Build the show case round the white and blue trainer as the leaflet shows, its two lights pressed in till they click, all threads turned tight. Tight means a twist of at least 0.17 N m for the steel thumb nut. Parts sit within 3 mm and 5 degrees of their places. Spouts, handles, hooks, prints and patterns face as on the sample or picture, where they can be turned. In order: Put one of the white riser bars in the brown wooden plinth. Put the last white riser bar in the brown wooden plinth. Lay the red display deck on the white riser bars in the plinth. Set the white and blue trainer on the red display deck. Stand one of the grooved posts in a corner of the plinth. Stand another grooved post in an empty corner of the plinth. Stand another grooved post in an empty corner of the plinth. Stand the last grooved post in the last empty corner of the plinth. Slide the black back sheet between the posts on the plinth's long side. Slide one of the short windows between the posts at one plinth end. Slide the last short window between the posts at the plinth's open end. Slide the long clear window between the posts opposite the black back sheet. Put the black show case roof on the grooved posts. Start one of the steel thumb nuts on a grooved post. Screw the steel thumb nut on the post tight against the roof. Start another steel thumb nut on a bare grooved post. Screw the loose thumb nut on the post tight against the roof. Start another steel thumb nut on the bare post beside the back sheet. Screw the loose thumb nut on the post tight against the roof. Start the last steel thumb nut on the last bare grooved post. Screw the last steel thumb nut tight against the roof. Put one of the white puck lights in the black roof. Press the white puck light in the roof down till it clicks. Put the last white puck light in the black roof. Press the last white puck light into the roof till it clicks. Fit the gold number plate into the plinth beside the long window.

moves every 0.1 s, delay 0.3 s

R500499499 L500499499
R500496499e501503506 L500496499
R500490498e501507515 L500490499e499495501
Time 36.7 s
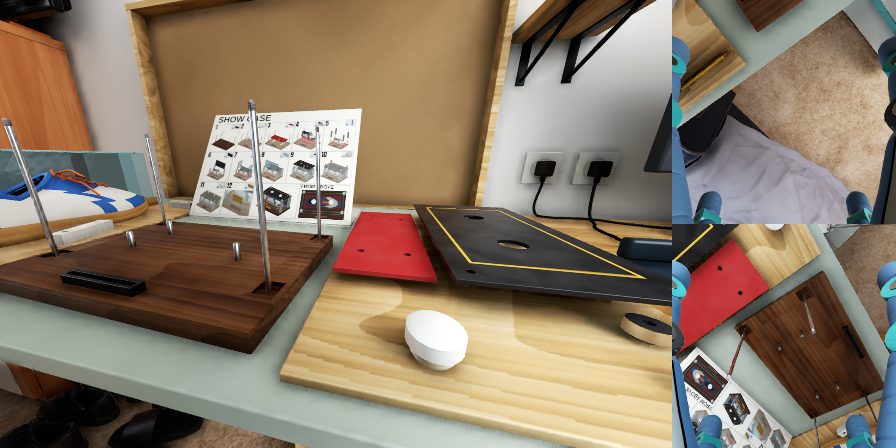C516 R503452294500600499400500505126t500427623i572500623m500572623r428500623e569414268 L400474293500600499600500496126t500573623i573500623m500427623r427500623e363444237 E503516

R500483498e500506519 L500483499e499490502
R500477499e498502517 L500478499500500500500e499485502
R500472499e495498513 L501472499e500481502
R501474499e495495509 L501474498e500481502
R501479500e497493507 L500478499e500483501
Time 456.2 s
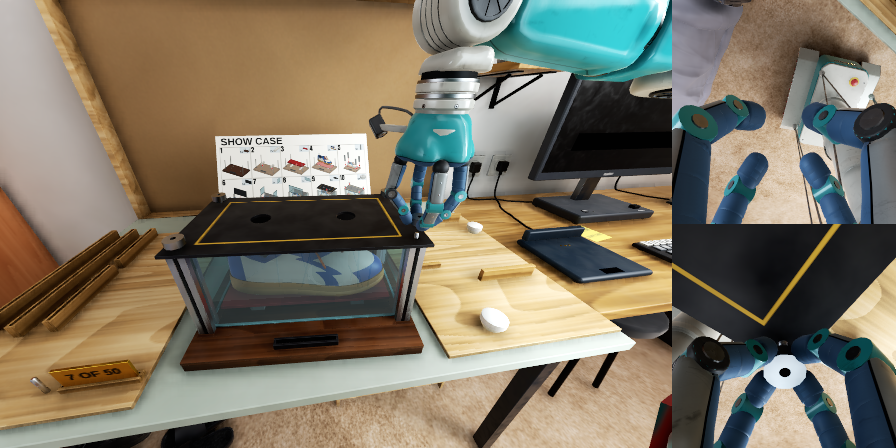C529 R531537314500600498600500493018t500485623i515500623m500516623r484500622e602488323 L394512241500600500500500600034t500524623i524500623m500476623r477500623e372457172 E468529

R500504499m501478488
R501504499m501478488
R501504499m501478488
R500503499m501478488
R500503499t500516491i477500485m501476485r521500488
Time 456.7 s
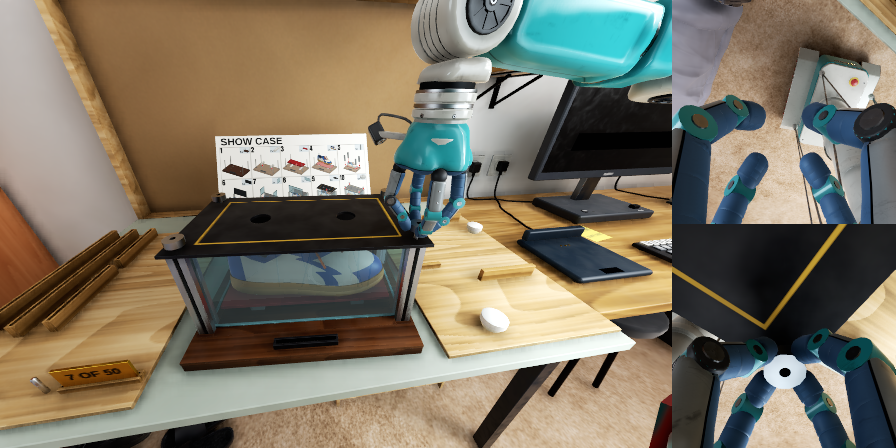C529 R531539314500600498600500493018t500485623i515500623m500516623r484500622e602489323 L394512241500600500500500600034t500524623i524500623m500476623r477500623e372457172 E468529

R501501499t500518490i474500483m501473483r523500486
Rt500520488i472500481m501471481r526500484
Rm501471481
Rm501471481
R501500499500501500500m501472481
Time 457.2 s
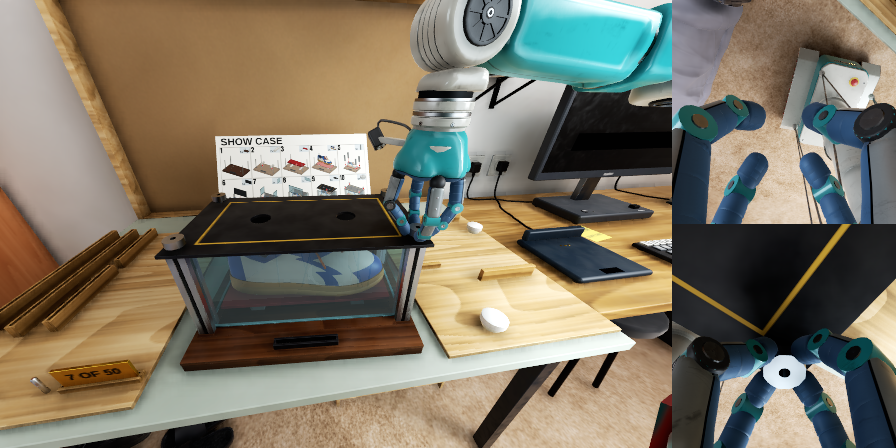C529 R531541314500600498600500493017t500485623i515500622m500516623r485500622e602490323 L394512241500600500500500600034t500524623i524500623m500476623r477500623e372457172 E468529

R501500499500511500500m501472481
R501500499500523500500m501472481
R501500499500537500500m501472481
R501500498499548500500m501472481
R501500498499553499500m501472481
R501500498499555499500m501472481r525500484
R501500498500555500500m501472481
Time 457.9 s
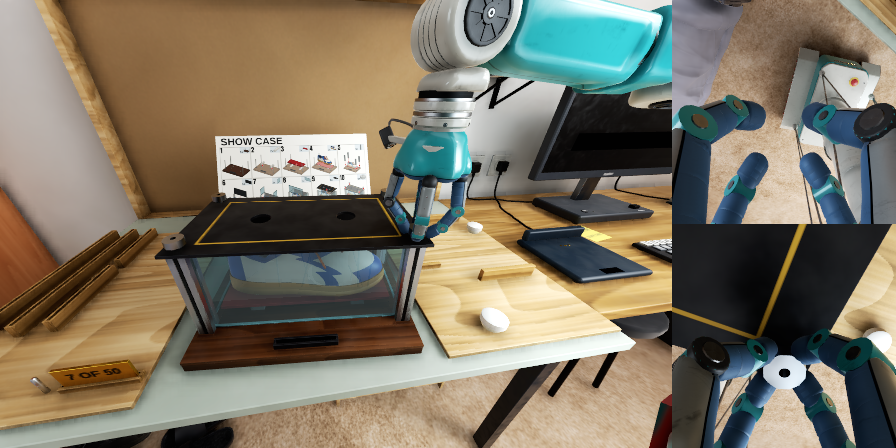C529 R531541314500600499592500461017t500485623i515500622m500516623r485500622e602491322 L394512241500600500500500600034t500524623i524500623m500476623r477500623e372457172 E468529

R501500498500555500500m501472481
R501500498499555500500m502472481
R500500498499556499500m502472481
R500500498499555499500m502472481
R501500498499553500500m502472481
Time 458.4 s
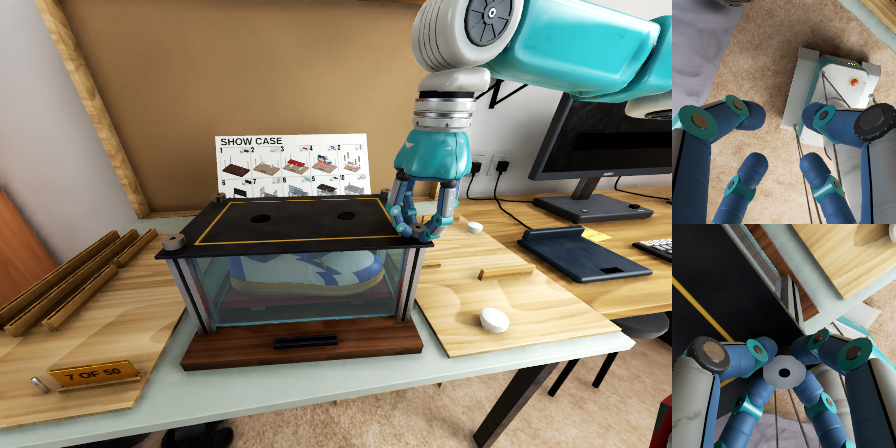C529 R531541314500600499516499401017t500485623i515500622m500516623r485500622e602494322 L394512241500600500500500600034t500524623i524500623m500476623r477500623e372457172 E468529

R501500498500541500500m502472481
R502500498500529500500m502472482
R502500498499535500500m502472482
R502500498499547500500m502472481
R502500499500553499500m502471481e501497501
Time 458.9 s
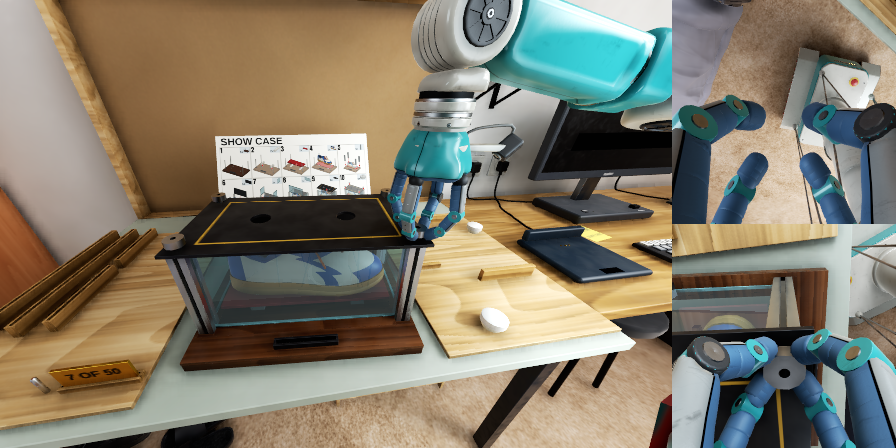C529 R531541314500600499429499430017t500485623i515500622m500516623r484500622e602497321 L394512241500600500500500600034t500524623i524500623m500476623r477500623e372457172 E468529

R502500499500555499500m502471481
R502500499499555499500m502471481
R502500499499555500500m502471481
R502500499500555500500m502471481e501496500
R502500499500555499500m502471481
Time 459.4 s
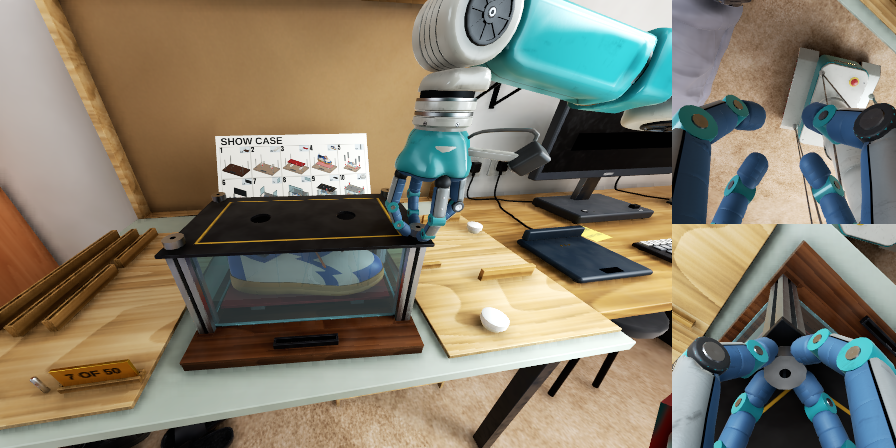C529 R531540314500600499400500507017t500486623i515500622m500516623r484500622e602497321 L394512241500600500500500600034t500524623i524500623m500476623r477500623e372457172 E468529

R502500499499555499500m502471481
R502500499499555500500m502471481
R502500499500555499500m502471481e501499500
R502500499500554499500m502471481e501491502
R502499499500542499500m502471481
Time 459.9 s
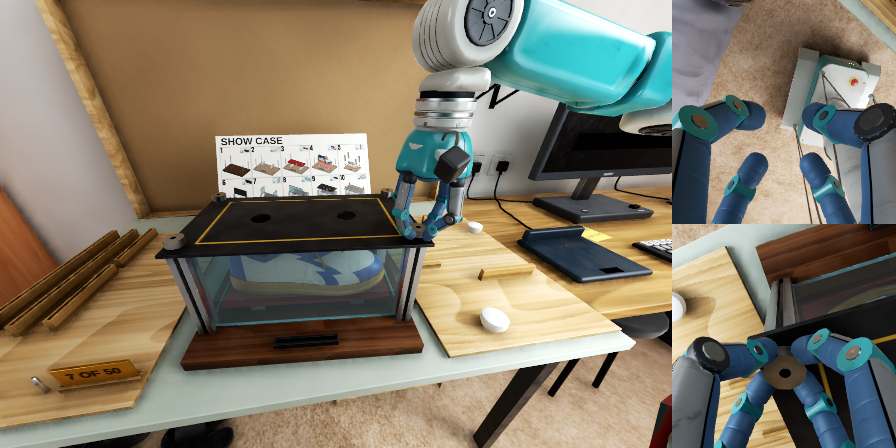C529 R531541314500600498455501589017t500486623i515500622m500516623r485500622e602498320 L394512241500600500500500600034t500524623i524500623m500476623r477500623e372457172 E468529

R501499499500529500500m502471481
R501500499500534500500m502471481
R501500498499546500500t500516491i477500486m502476486r521500488
R501500498499550499500t500506497i491500496m501490496r508500496
R502500498499545499500t500499500i501500500m500501500r499500500
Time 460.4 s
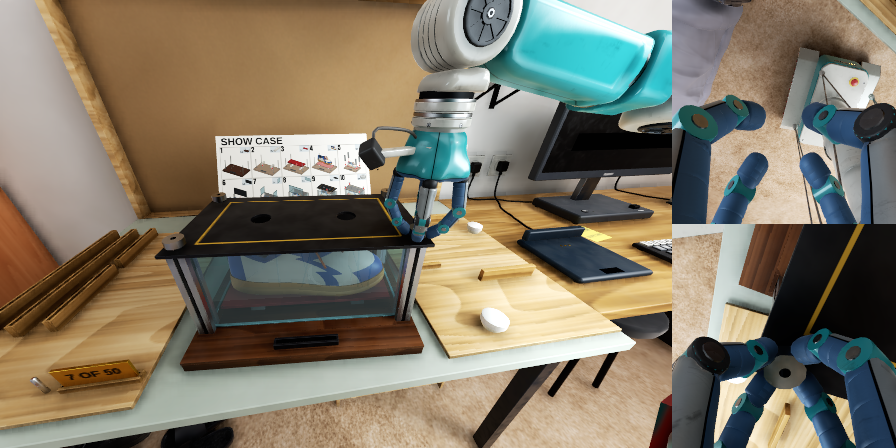C529 R531541314500600499536501593017t500486623i515500622m500516623r485500622e602498321 L394512241500600500500500600034t500524623i524500623m500476623r477500623e372457172 E468529

R502500498500528500500t500498500i501500500m500502500r498500500
R501500498500511500500t500497500i502500500m500503500r497500500
Rt500497500i503500500m500503500r496500500
Rt500495499i504500499m500504499r496500500
Rt500496500i504500500r497500501
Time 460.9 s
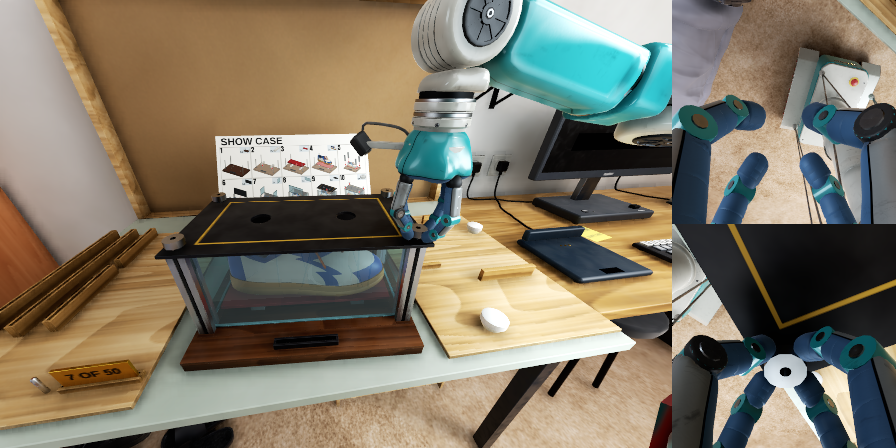C529 R531541314500600498590501543022t500483623i518500623m500518624r483500622e601501320 L394512241500600500500500600034t500524623i524500623m500476623r477500623e372457172 E468529

R501498500500499500500m500502500r498500501
R500498501500493500500i501500500
R500498502500486500500r499500500
R500498501500479500500
R500498500500474500500
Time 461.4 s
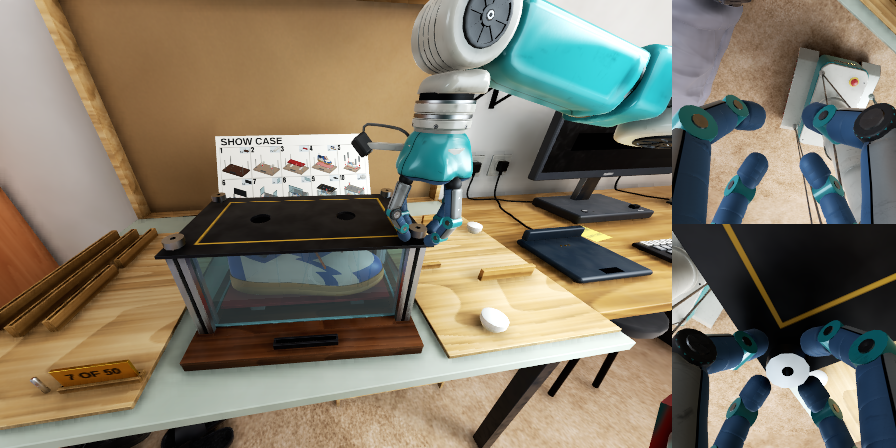C529 R531541314500600498591501542031t500478623i523500623m500522623r479500623e601501320 L394512241500600500500500600034t500524623i524500623m500476623r477500623e372457172 E468529

R500499499500464501500
R500499499501453501500
R500498499501448501500
R500498500500447500500
R500499500500446500500
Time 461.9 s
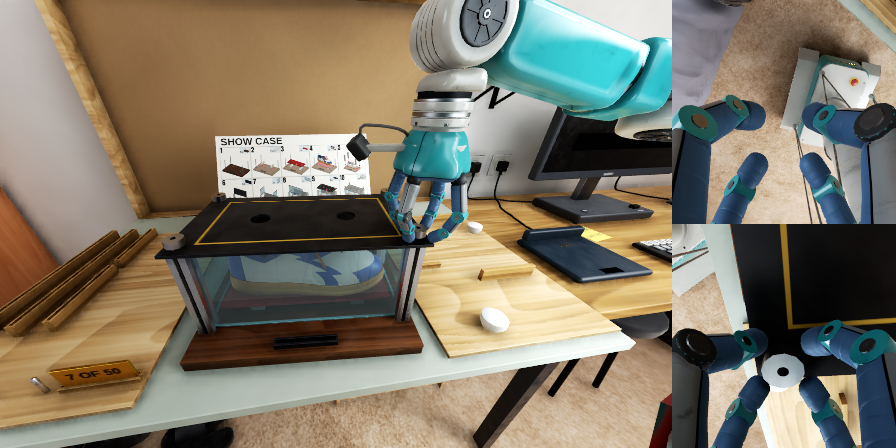C529 R531541314500600498563502578032t500478623i523500623m500523623r478500623e601499320 L394512241500600500500500600034t500524623i524500623m500476623r477500623e372457172 E468529

R500499500500446501500
R501499499500447500500
R501499499501447500500
R500499499500446501500
R500498499500446501500
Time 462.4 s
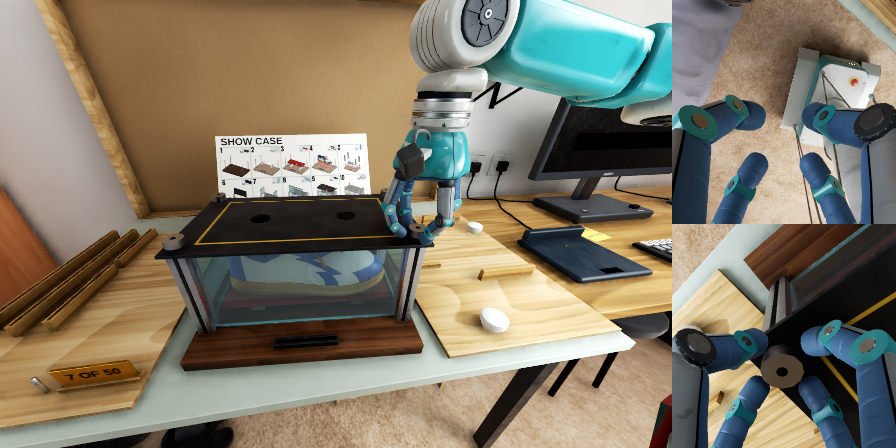C529 R531541314500600498468502595032t500478623i523500623m500523623r478500623e602495321 L394512241500600500500500600034t500524623i524500623m500476623r477500623e372457172 E468529

R500498500500447500500
R500499500501447500500
R500499500501446500500
R501499499500446500500
R500499499500447500500
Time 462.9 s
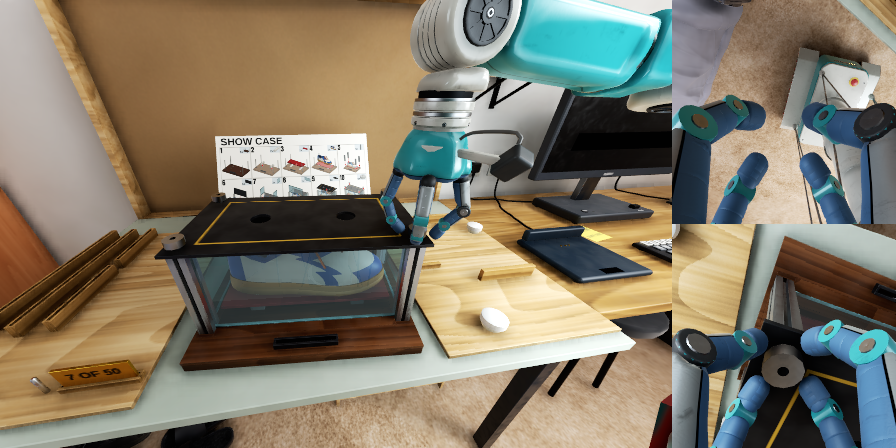C529 R531541314500600498406500534032t500478623i523500623m500523623r478500623e602492322 L394512241500600500500500600034t500524623i524500623m500476623r477500623e372457172 E468529

R500499500500447501500
R501499500500447501500
R501498499501446500500
R500498499501446500500
R500499500500447500500
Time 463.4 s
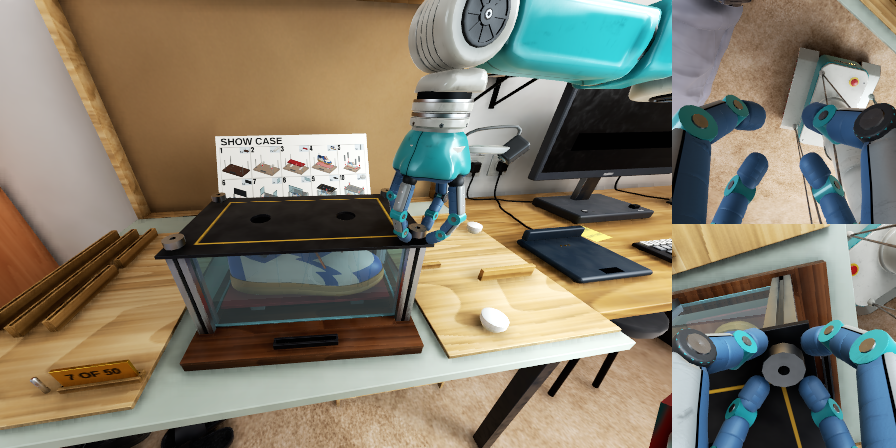C529 R531541314500600498428499430032t500478623i523500623m500523623r478500623e602489323 L394512241500600500500500600034t500524623i524500623m500476623r477500623e372457172 E468529

R500499500500447500500
R500499499500447500500
R500499499500447501500
R500498499500446501500t500503500i497500500m500496500r503500500
R501498499500446500500t500505500i496500500m500495500r505500500
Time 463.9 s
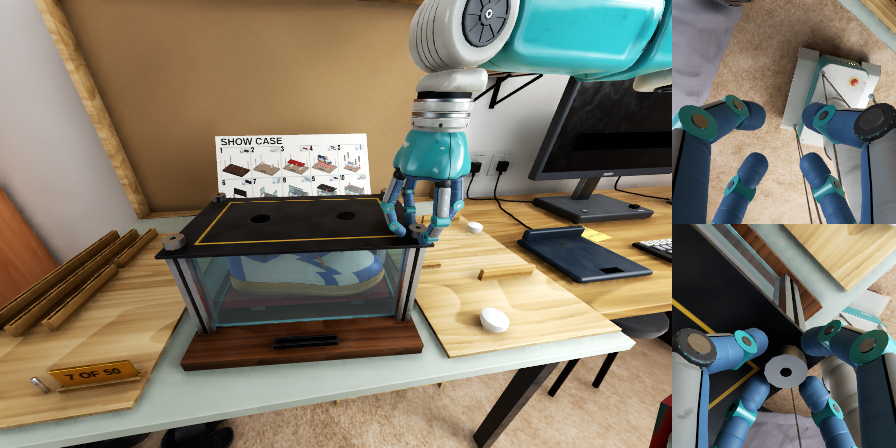C529 R531541314500600498522498402032t500478623i523500623m500523623r478500623e602486323 L394512241500600500500500600034t500524623i524500623m500476623r477500623e372457172 E468529

R501499500501449500500t500505500i496500500m500495500
R500499500501467500500t500505500i496500500m500495500r505500500
R500499499500488500500t500505500i496500500m500494500r505500500
Rt500505500i496500500m500499499r505500500
R501499500t500501500i499500500m500497499r502500500
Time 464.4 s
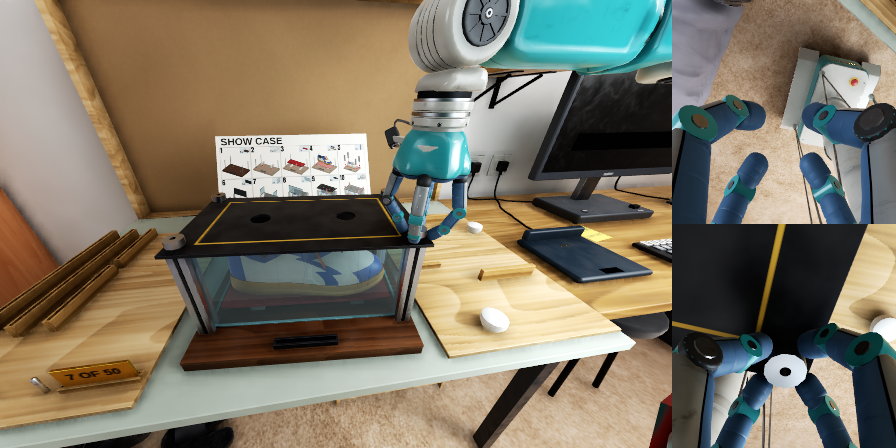C529 R531541314500600498594499465024t500482623i520500623m500519623r481500623e602484324 L394512241500600500500500600034t500524623i524500623m500476623r477500623e372457172 E468529

R501499500500499500500t500508496i490500495m500486494r512500494
R501499500500490500500t500515491i480500488m500476487r522500487
R501499500500482500500t500521487i473500482m500469480r529500480
R500499500500495500500t500520487i474500483
R500499500500516500500i475500484m500471481
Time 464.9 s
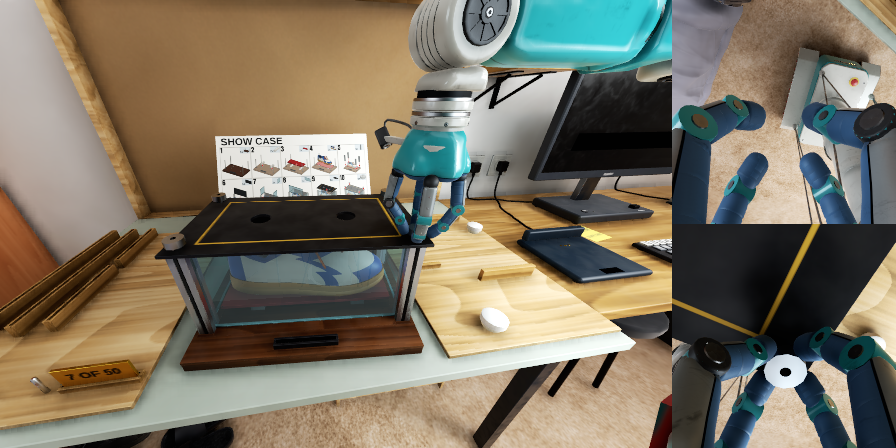C529 R531541314500600498597499477019t500485624i517500623m500517624r484500624e602484324 L394512241500600500500500600034t500524623i524500623m500476623r477500623e372457172 E468529

R501498500500536500500
R501498500500549500500
R501498499500554500500
R501498499500555500500
R500498499500555500500
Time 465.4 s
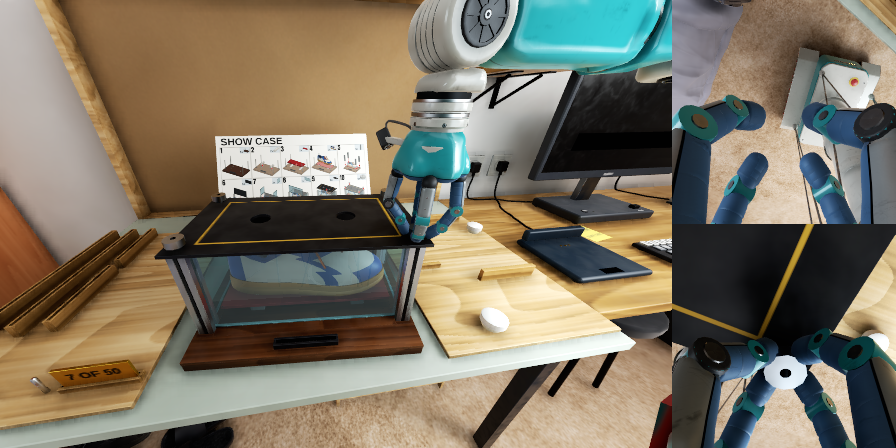C529 R531541314500600498593499464017t500486623i515500622m500516623r485500623e602484324 L394512241500600500500500600034t500524623i524500623m500476623r477500623e372457172 E468529

R500498499500555499500
R500498499500555499500
R500498499500555500500
R500498499500555500500
R500498499500555500500
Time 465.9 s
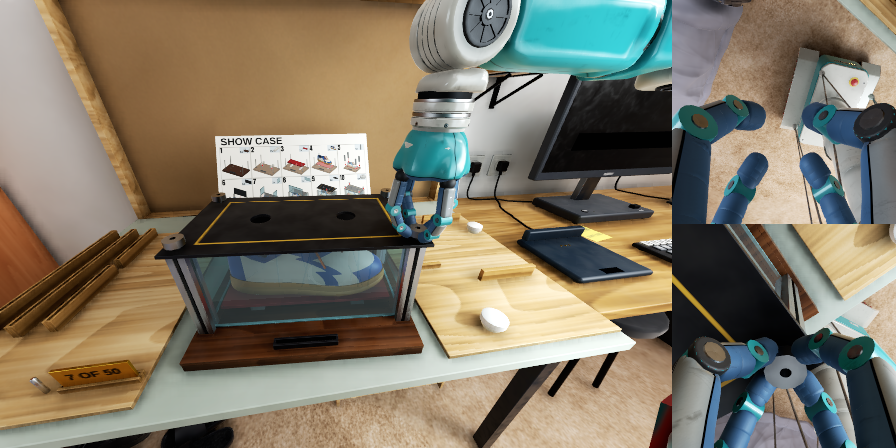C529 R531541314500600498516498401017t500486623i515500622m500516623r485500623e602486323 L394512241500600500500500600034t500524623i524500623m500476623r477500623e372457172 E468529

R500498499500555500500
R499498499500555500500
R499498499500555500500
R499498499500555500500
R499498499500556500500
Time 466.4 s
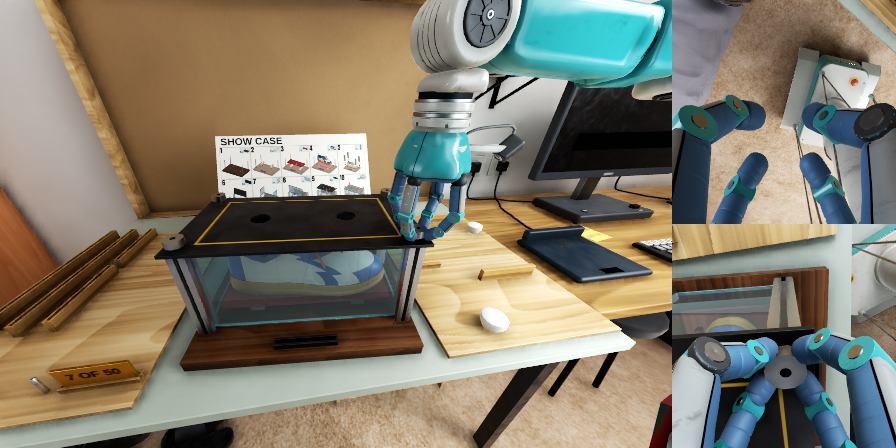C529 R531541314500600498423499436017t500486623i515500622m500516623r485500623e602489323 L394512241500600500500500600034t500524623i524500623m500476623r477500623e372457172 E468529

R499498499499555500500
R499498500499555500500
R499498500500554500500
R499498500500555500500
R499498500500555500500
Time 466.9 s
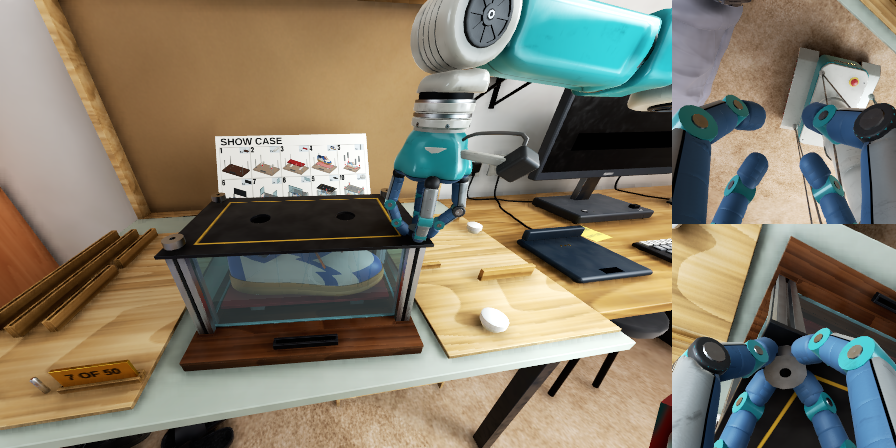C529 R531541314500600498406501535017t500486623i515500622m500516623r485500623e602492322 L394512241500600500500500600034t500524623i524500623m500476623r477500623e372457172 E468529

R500498500500555500500
R500498500500556500500
R500498500500555499500
R500498501500555499500
R500498501500555500500
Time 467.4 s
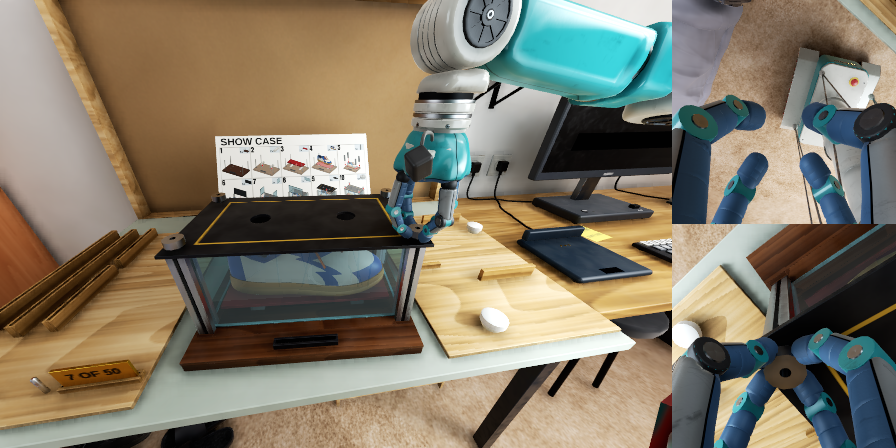C529 R531541314500600498482502598017t500486623i515500622m500516623r485500623e602496321 L394512241500600500500500600034t500524623i524500623m500476623r477500623e372457172 E468529

R501498500500555500500t500516490i480500488m500476485r523500486
R501498500500545500500t500506497i492500497m500490496r509500496
R501498500500533500500t500499500i501500500m500501500r499500500
R501498500500518500500t500498500i502500500m500502500r498500500
Rt500498500i503500500m500503500r498500500
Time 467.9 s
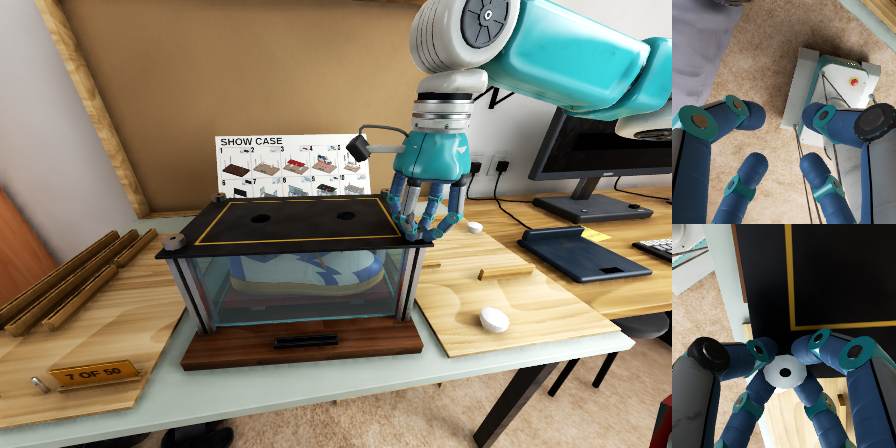C529 R530541314500600498576501565017t500486623i516500622m500516623r485500623e601500320 L394512241500600500500500600034t500524623i524500623m500476623r477500623e372457172 E468529

Rt500497499i503500499m500504499r497500499
Rt500495499i505500500m500505499r495500499
Ri503500501r496500500
Rt500497500i502500501m500502500
R500499499500496500500
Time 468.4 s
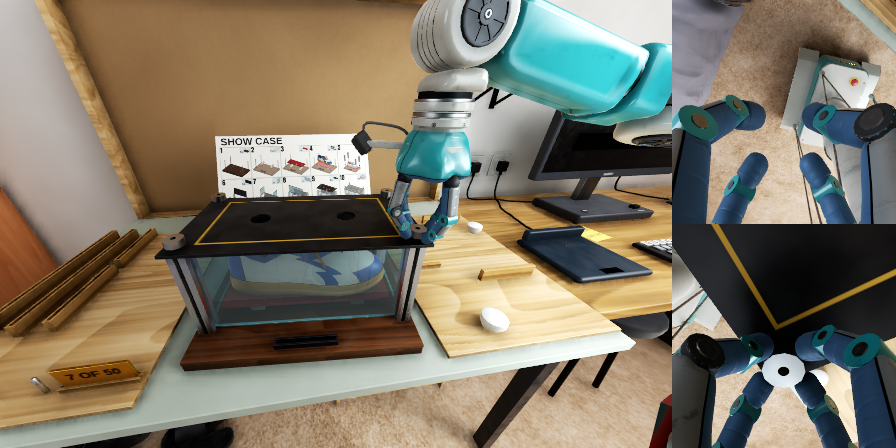C529 R531541314500600498592501539025t500482623i519500622m500519623r481500623e601501320 L394512241500600500500500600034t500524623i524500623m500476623r477500623e372457172 E468529

R500499499500486500500
R501499499500472500500i501500500
R501499500500459500500
R500498500500450501500
R500498499500447501500
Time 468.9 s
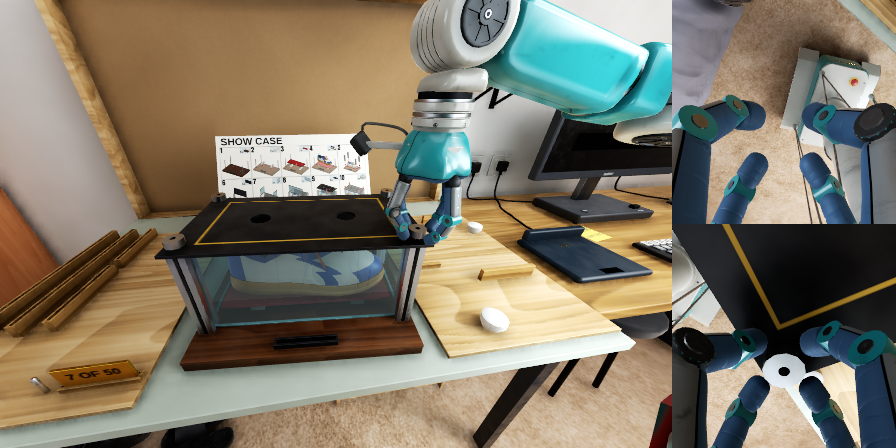C529 R530541314500600498588501548032t500477623i522500623m500523623r478500623e601501320 L394512241500600500500500600034t500524623i524500623m500476623r477500623e372457172 E468529

R500499499501446500500
R500499500501446500500
R500498500500447501500
R500499499500446501500
R500499499500447500500
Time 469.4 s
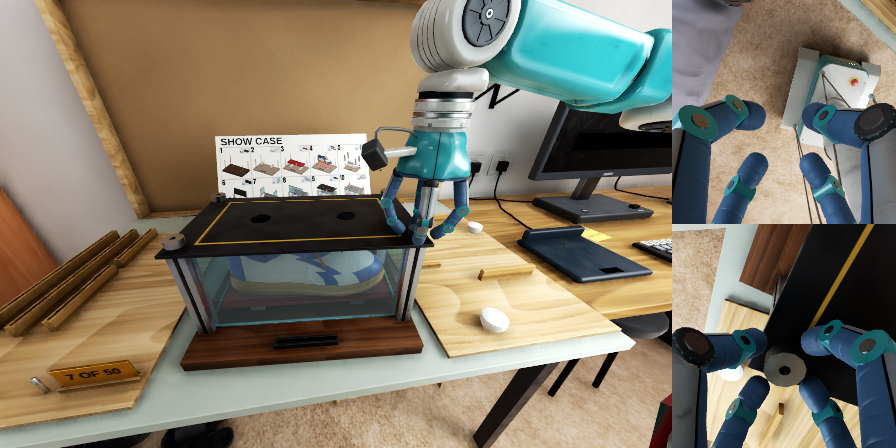C529 R531541314500600498516501599032t500477623i523500623m500523623r478500623e602497321 L394512241500600500500500600034t500524623i524500623m500476623r477500623e372457172 E468529

R500499500500446500500
R500499500500446500500
R501499499500447500500
R501498499500447501500
R500498500500446501500
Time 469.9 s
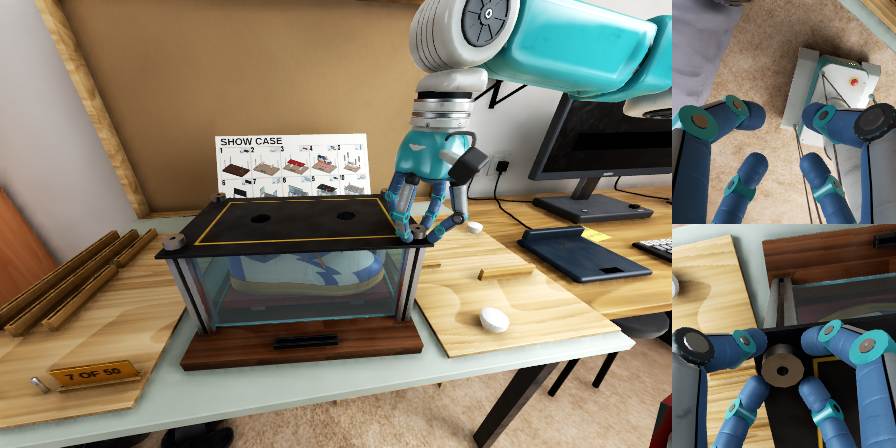C529 R530541314500600498424501566032t500477623i523500623m500523623r478500623e602493322 L394512241500600500500500600034t500524623i524500623m500476623r477500623e372457172 E468529

R500499500501446500500
R500499499501447500500
R500498499500446501500
R501499499500447500500
R501499500501446500500
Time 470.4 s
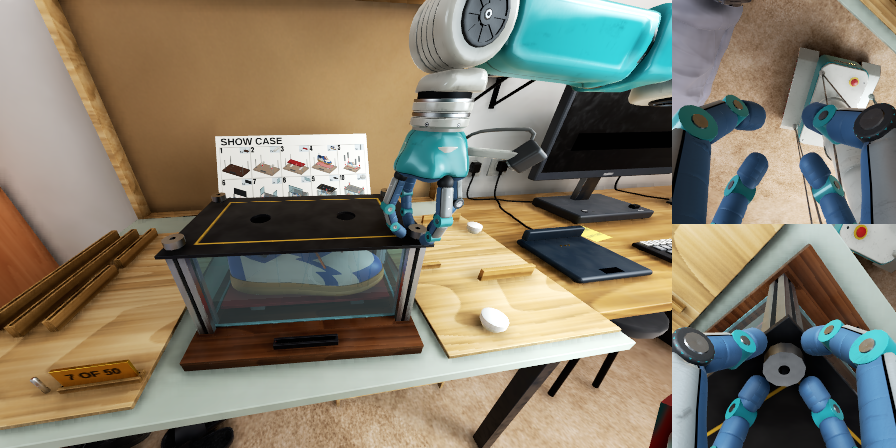C529 R531541314500600498402500481032t500477623i523500623m500523623r478500623e602490323 L394512241500600500500500600034t500524623i524500623m500476623r477500623e372457172 E468529

R500498500500446501500
R500499500500446500500
R500499499501446500500
R500499499500446501500
R501498499500446500500
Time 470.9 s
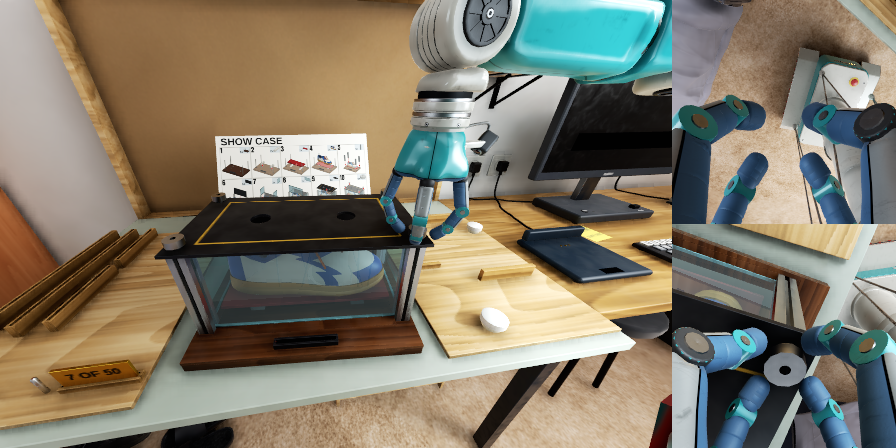C529 R531541314500600498475498403032t500477623i523500623m500523623r478500623e602487323 L394512241500600500500500600034t500524623i524500623m500476623r477500623e372457172 E468529

R501498500500447500500t500504500i495500500m500496500r505500500
R500499500500447500500
R500499499500451501500t500504500i495500500m500495500r505500500
R500499499501461501500t500504500i495500500m500495500r505500500
R501499500501478500500t500504500i495500500m500495500r505500500
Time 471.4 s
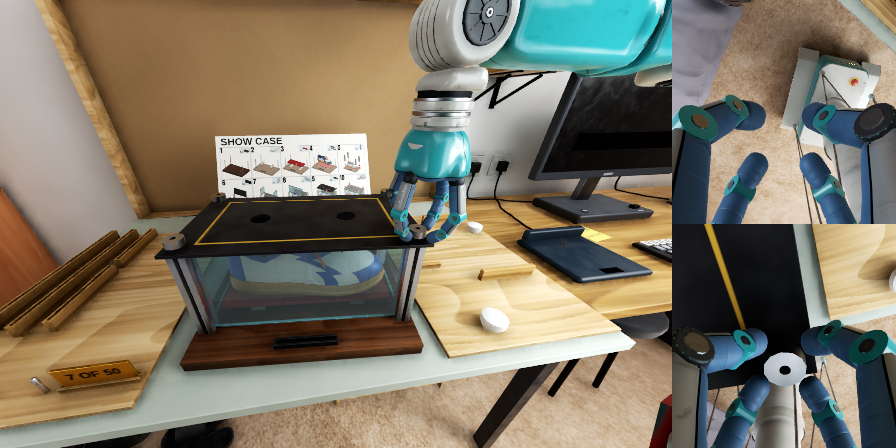C529 R531541314500600498569498428031t500478623i522500623m500522623r478500623e602485324 L394512241500600500500500600034t500524623i524500623m500476623r477500623e372457172 E468529

R500499500500502500500t500504501i499500500m500499500r501500500
R500499500499524500500t500501499i496500498m500496498r505500498
R500499500500541500500t500508495i485500492m500485492r516500491
R500499499500550500500t500515490i475500485m500475485r526500484
R500498499500553500500t500518489i472500481m500471481r529500480
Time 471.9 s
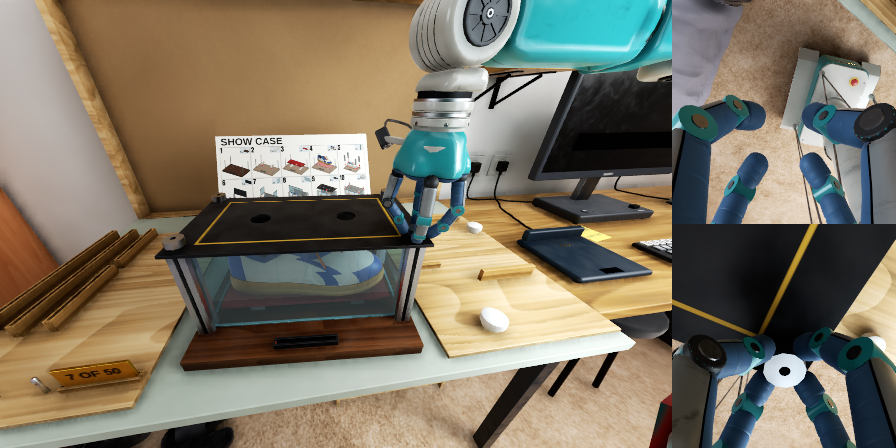C529 R531541314500600499596500472021t500484623i517500624m500518624r483500624e602484324 L394512241500600500500500600034t500524623i524500623m500476623r477500623e372457172 E468529

R500498499500554500500m500472482r528500481
R500498499500554500500
R500498499500554500500t500516491i474500484m500475484r526500483
R500498499500554500500m500474484r527500483
R500498499499554500500t500517490i473500482m500473483r528500482
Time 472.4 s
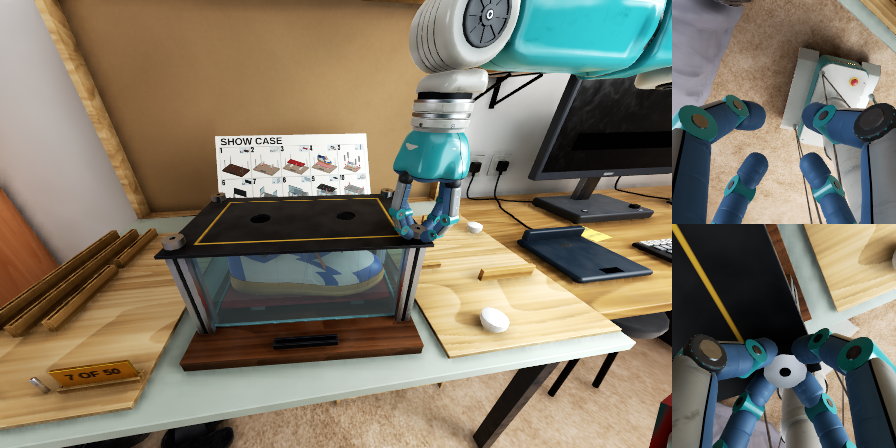C529 R531541314500600498538499407017t500485622i515500623m500516622r485500623e602486323 L394512241500600500500500600034t500524623i524500623m500476623r477500623e372457172 E468529

R500498499499554500500
R500498499500553499500
R500498499500554499500
R500498499500554500500
R500498499500554500500
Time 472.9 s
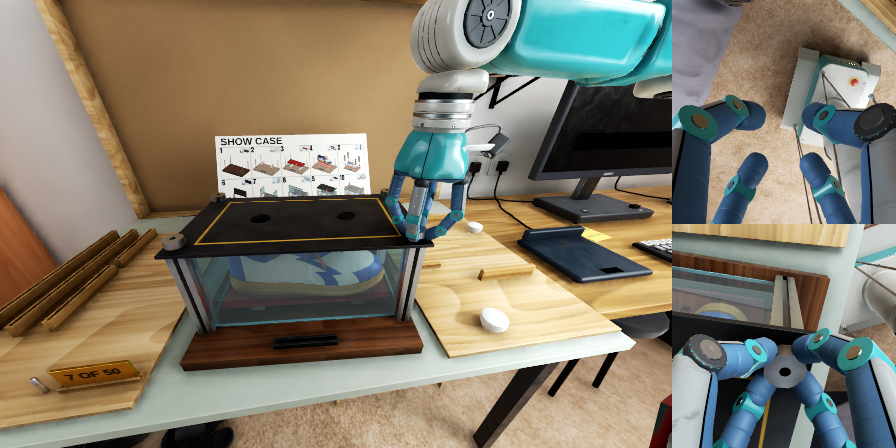C529 R531541314500600498440498420017t500485622i515500623m500516622r485500623e602488323 L394512241500600500500500600034t500524623i524500623m500476623r477500623e372457172 E468529

R500498499500553500500
R499498499500554500500
R499498500499554500500
R500498500499554500500
R500497500500554500500
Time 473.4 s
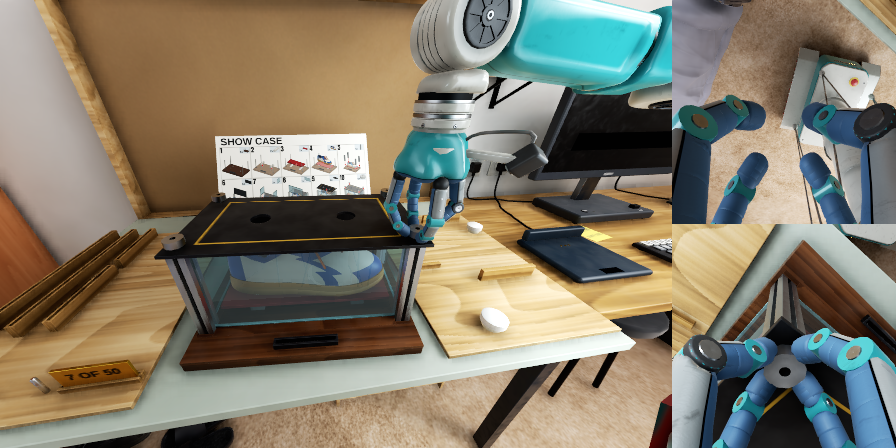C529 R531541314500600499400500508017t500485622i515500623m500516622r485500623e602491322 L394512241500600500500500600034t500524623i524500623m500476623r477500623e372457172 E468529

R500498500500554500500
R500498500500554500500
R500497500500554499500
R500498500500554499500
R500498500500554500500
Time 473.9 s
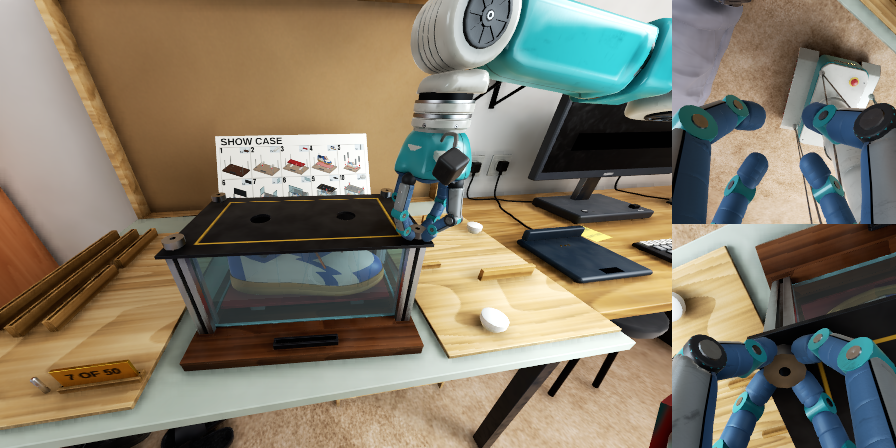C529 R531541314500600498455501589017t500485622i515500623m500516622r485500623e602495321 L394512241500600500500500600034t500524623i524500623m500476623r477500623e372457172 E468529

R500497500500554500500
R500497500500553500500
R501498500500549500500t500511494i482500491m500483491r518500490
R501498500500539500500t500502499i497500499m500497499r503500499
R501498500500526500500t500499500i501500500m500501500r499500500
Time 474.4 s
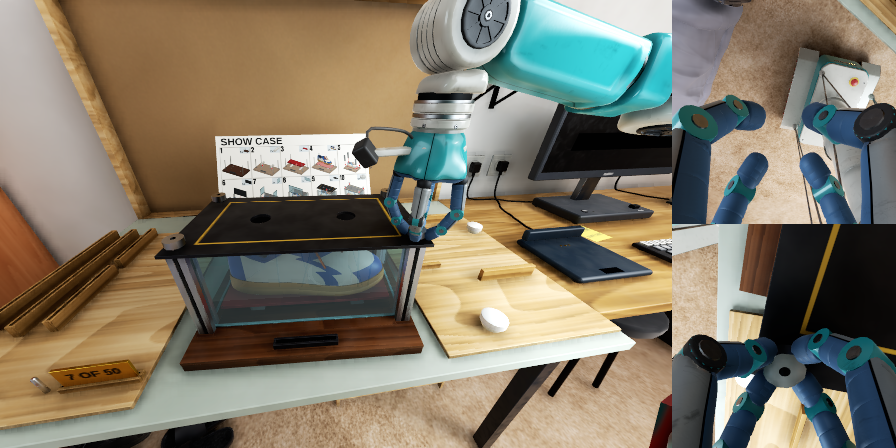C529 R531541314500600498544502590017t500485622i515500623m500516622r485500623e601499321 L394512241500600500500500600034t500524623i524500623m500476623r477500623e372457172 E468529

R501498500500513500500t500498500i502500500m500502500r498500500
Rt500497499i503500499m500503499r497500499
Rt500497499i504500499m500503499r497500499
Ri503500500m500503500
R500499499500497500500t500498500i503500500r497500500
